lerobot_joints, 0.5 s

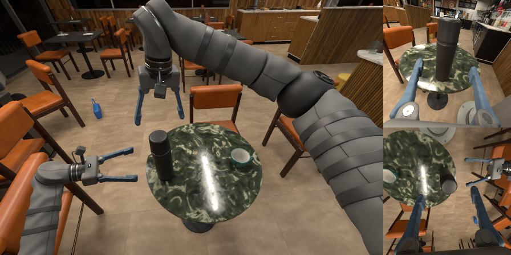R joints 96 0 -72 82 -133 126 15, 484 130 374, 5 13 -99, -40 91 10, 124. L joints -6 21 25 110 -115 103 -100, 444 261 166, 42 -88 -23, -91 -42 -2, 124. Camera 103 5 683, 74 5 -67, 7 -100 0
{"right_j1.pos": 95.8, "right_j2.pos": -0.2, "right_j3.pos": -71.8, "right_j4.pos": 81.7, "right_j5.pos": -133.4, "right_j6.pos": 126.2, "right_j7.pos": 14.9, "right_grip.pos": 100, "left_j1.pos": -5.7, "left_j2.pos": 21.0, "left_j3.pos": 24.5, "left_j4.pos": 109.6, "left_j5.pos": -115.2, "left_j6.pos": 103.5, "left_j7.pos": -100.3, "left_grip.pos": 100}

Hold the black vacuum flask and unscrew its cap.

{"right_j1.pos": 97.1, "right_j2.pos": -9.3, "right_j3.pos": -78.5, "right_j4.pos": 65.7, "right_j5.pos": -133.5, "right_j6.pos": 128.2, "right_j7.pos": 13.7, "right_grip.pos": 100, "left_j1.pos": -6.1, "left_j2.pos": 17.9, "left_j3.pos": 21.8, "left_j4.pos": 107.4, "left_j5.pos": -119.2, "left_j6.pos": 99.9, "left_j7.pos": -100.6, "left_grip.pos": 100}
